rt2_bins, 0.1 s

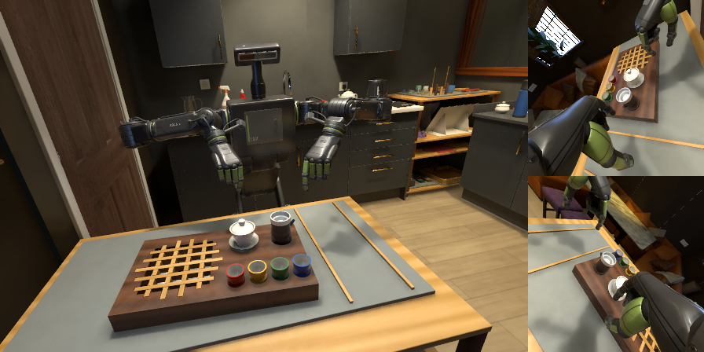R 433 -168 193, 0 1 -100, 94 35 0, 18, tips 15 24 124, 15 70 126, 6 43 74, -10 40 66, -22 40 59. L 523 66 209, 0 0 -100, -56 83 0, 55, tips 15 1 124, 15 -94 126, 6 -43 74, -10 -41 66, -22 -40 58. Base. Camera 1191 -202 536, -91 15 -39, 20 98 -7

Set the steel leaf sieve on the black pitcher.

0 128 128 128 128 128 128 207 128 128 128 128 128 128 128 128 128 128 128 128 128 128 128 121 145 130 128 128 133 109 128 128 128 128 128 128 128 128 128 128 128 128 128 128 128 128 128 128
